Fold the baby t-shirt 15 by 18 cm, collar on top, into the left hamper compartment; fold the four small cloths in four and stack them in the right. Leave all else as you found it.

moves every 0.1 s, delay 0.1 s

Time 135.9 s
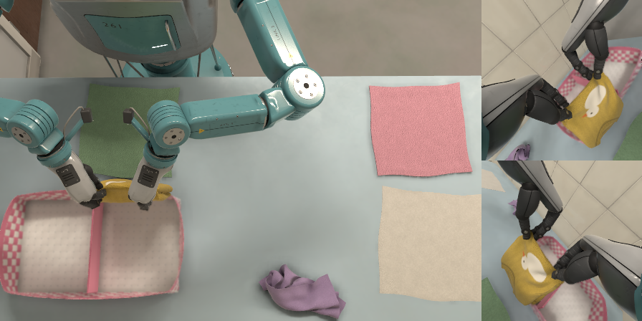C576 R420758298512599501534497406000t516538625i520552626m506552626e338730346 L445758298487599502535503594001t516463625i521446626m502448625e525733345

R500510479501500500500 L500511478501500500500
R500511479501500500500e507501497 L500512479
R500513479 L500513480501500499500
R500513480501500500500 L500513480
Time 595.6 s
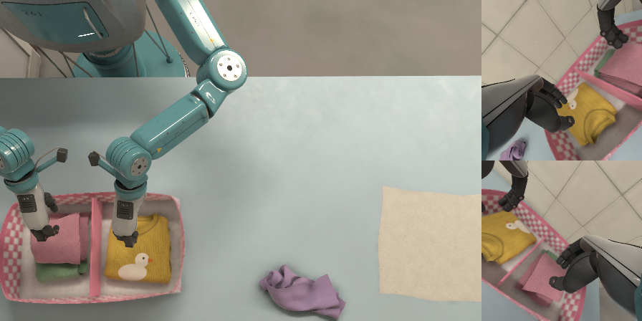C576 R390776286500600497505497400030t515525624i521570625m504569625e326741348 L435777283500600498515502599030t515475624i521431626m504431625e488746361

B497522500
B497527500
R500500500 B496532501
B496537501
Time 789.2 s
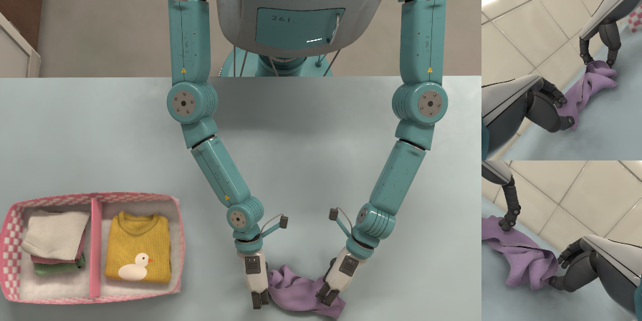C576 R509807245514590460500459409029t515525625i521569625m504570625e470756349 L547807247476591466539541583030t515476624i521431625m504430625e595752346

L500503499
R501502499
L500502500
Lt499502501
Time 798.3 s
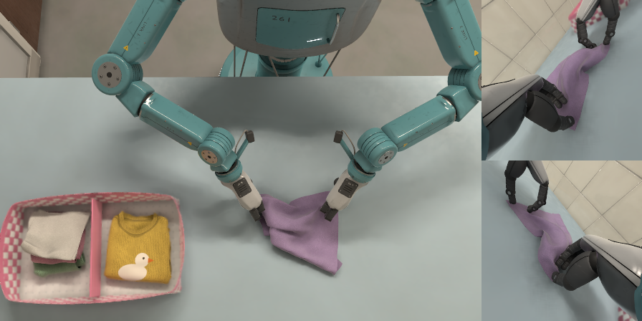C576 R503809301509599492551488415016t516534622i521564624m504566624e426756366 L554808302494600495549508587029t515475624i521431625m504431625e632758363

R501502512500497500500t500495502i500501501 L500502512501501500500
R500503511500497501500m500499500 L500502511t500504501
R500503510501497501500 L500502510
R500503509i500499500m500499500 L500502509
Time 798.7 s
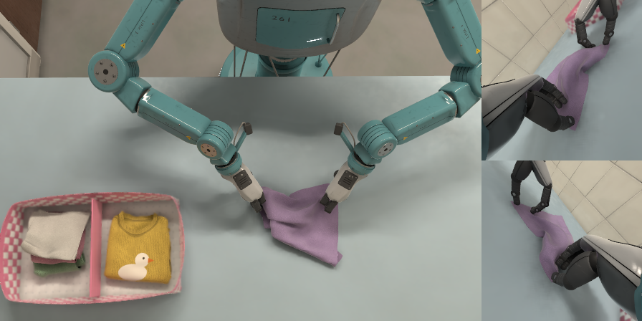C576 R504809305509599492555489417016t516534623i521565625m504565625e424755367 L554808306493600496549507587030t515476625i521431625m504431625e633759364

R500503507501498500500 L501503507
R500502505t500496501 L500502505
R500502504500499500500m500499500 L500502504t501502500
hold
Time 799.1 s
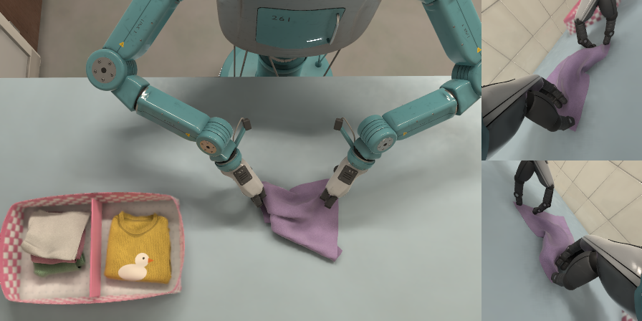C576 R504809308509599493557489418016t515533623i521564625m504565625e423755368 L554808309494600496549507587031t515477625i521431625m504431625e634759366

R500502501
Lt501501500
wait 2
R499497500499498499500t500496501 L500500500t500505500i500496500m500496500
R498493500498496499500t500493501i500503500m500503500 L500499500t500506500
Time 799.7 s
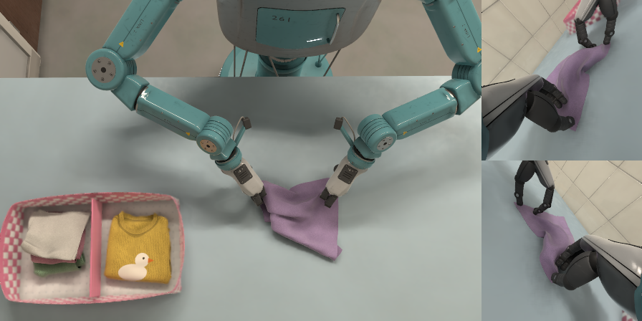C576 R504809309509599493557489418016t515533623i521564625m504564625e423755368 L554808309494600496549507587030t515476625i521431625m504431625e634759366

R498489499498495498500t500491501i500507500m500507500 L500497500
R500488500499493498500t500491500i500509500m500509500 L500496500500500500500
R501491500500491500500 L500498500501501499500t500499500i500499500
R502495500500489501500i500503500 Lt500498500
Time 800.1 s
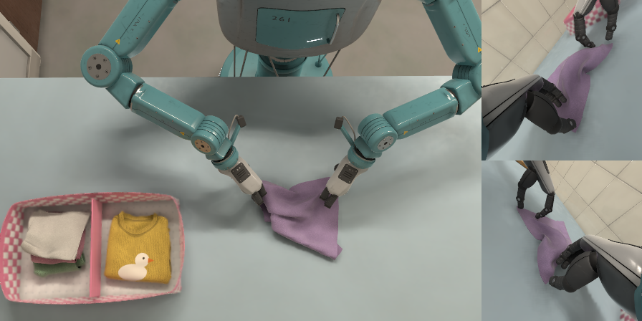C576 R503804309512599492564486424034t515522624i521572625m504571625e421751368 L554807309494600496550506587040t515482625i521427625m504427625e634759365

R504498500501487503500 L499500500501502499500
R506499500502485504500 L498499500501504499500
R508498500503484505500 L498500499502504498500
R507498501503485505500 L499500500502504498500
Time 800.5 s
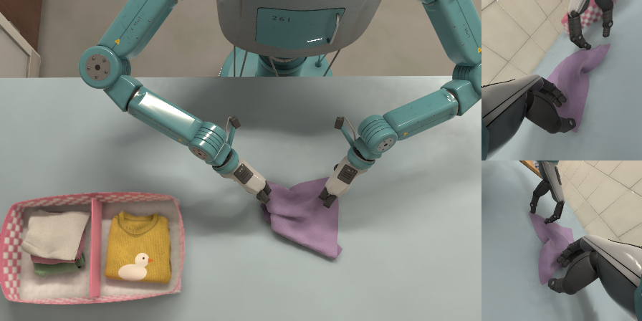C576 R505804309508600496579491439038t515521624i521573625m504573625e423747364 L554807309496600498553504585038t515480625i521427625m504427625e634758364

R507498501503486504500 L499500500502504498500
R507499501502487504500 L499500500502504498500
R505500500502490503500
R504500500501494502500 L500500500501502499500
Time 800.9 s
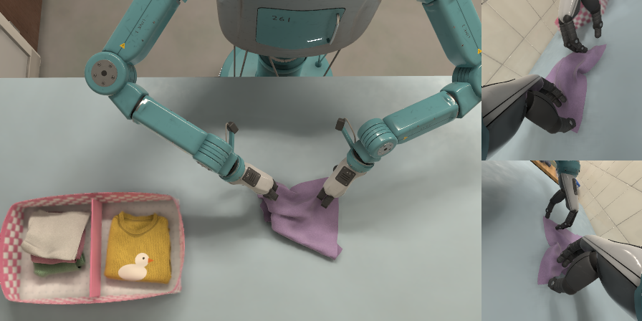C576 R508803310502600501590498456038t515521624i521573625m504573625e427745359 L553807309499600501558500581038t515480625i521427625m504427625e633756362

R502500500501497501500 L500500500
hold
R500500500
hold
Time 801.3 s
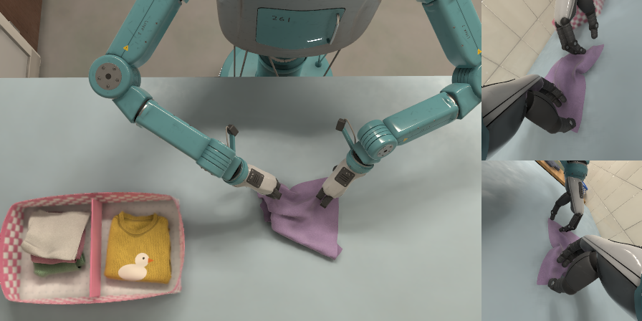C576 R509803310501600502591500459038t515521624i521573625m504573625e428745359 L553807309499600502559499581038t515480625i521427625m504427625e633756362

Rt500501500 Lt500499500
R500500501499502500500t500505500i500497500m500499500 L500500500500501500500t500495499i500503499m500502499
R501500501499504500500t500501500i500499500 Lt500498500i500502500m500501500
R502501502500506500500t500504500i500497500m500498500 L501501500500502500500t500496499i500502500m500501500
R502501503500509500500t500498500i500501500m500499500 L502501500500503500500t500501500i500500501
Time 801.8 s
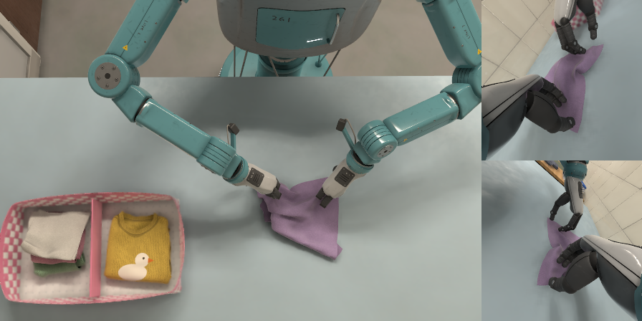C576 R509803310501600501590500456034t515523624i521571625m504573625e428745359 L553807309499600502560499580034t515477624i521429625m504428625e633756362

R502501503500510500500 L502501500500503500500
R502501503500509500500t500498500i500501500e499499500 L502501500499503500500
R502502502500507501500
R501502502500505501500 L501501500500502501500
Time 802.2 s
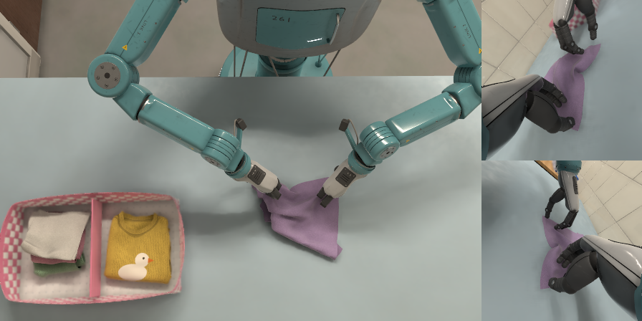C576 R510803311501600501583500444035t515522624i521572625m504572625e427745359 L554808309499600501563500577034t515478624i521428626m504428625e634756363

R501504501500503500500
R500506500
R500508500 L500501500
R500509500
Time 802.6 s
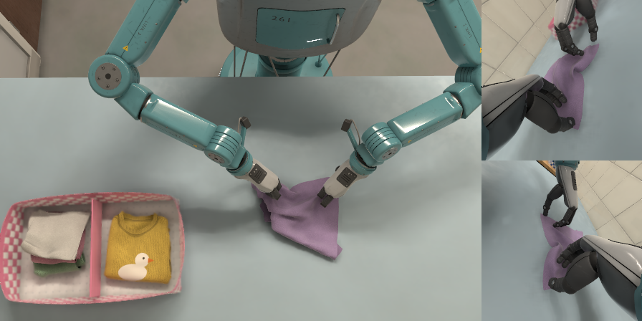C576 R510805312500600501581501441035t515522624i521572625m504572625e428747360 L554808309499600501565500576034t515478624i521428626m504428625e634756363

R500507500 L500501500
R500505500
R500503500
hold
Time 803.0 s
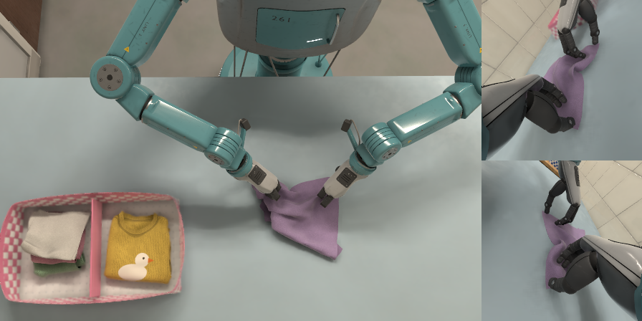C576 R510808311500600501581500441035t515522624i521572625m504572625e428748360 L554808309499600501565500576034t515478624i521428626m504428625e634756363

hold
hold
R500502500 L500502500
R500503500 L500503500
R500503500 L500503500
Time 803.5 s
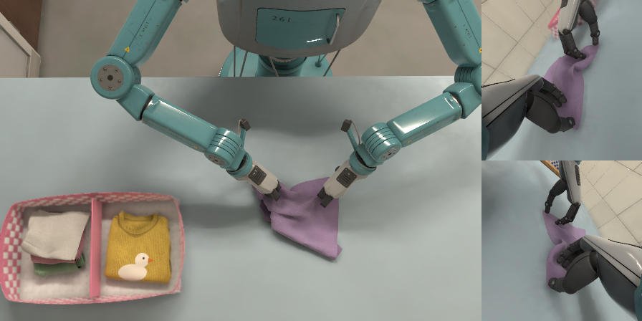C576 R510809311500600501581500441035t515522624i521572625m504572625e428748360 L554809309498600501565500576034t515478624i521428626m504428625e634756363

R500503500 L500502500
R500503500 L500503500
hold
L500504501i500499499
R500504500
hold
Rt500500501m499501501 Li500499500
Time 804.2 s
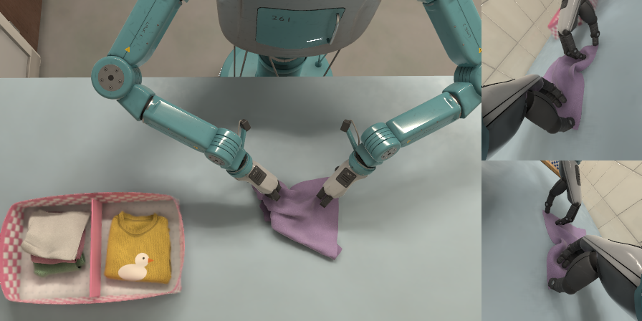C576 R510809311500600501581500441035t515521624i521572625m504571625e428748360 L554809309498600501565500576035t515478624i521428625m504428625e634756363

Li500500501
R499503500 Lt500501501
Rt500501500 Lt501498500m500501500
Lt501493499i500503499m500502500
Rm500501500 Lm500503500
Rm500502500 Lt500496500i500502500m500502500
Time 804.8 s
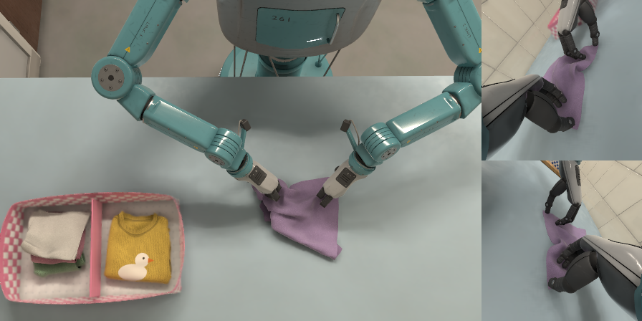C576 R510809311500600501581500441035t515522625i521572625m504571625e428748360 L554809309498600501565500576030t515475624i521430625m504430625e634756363

hold
Rm501501501 L501503500t500501500i500499500
Lt500501500i501500500m500501500
hold
L501503500501500499500
R500504501m500501500 L501504500502500498500t500502501
